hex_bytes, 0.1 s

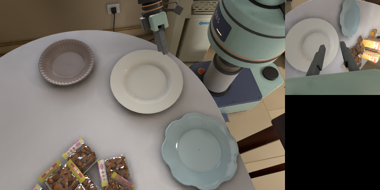R 82 630 450, 28 76 -59, 24 -65 -72, 38. Camera 785, 2 90 43, 100 -2 0

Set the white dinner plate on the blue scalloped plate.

79774377772E82D7DB879
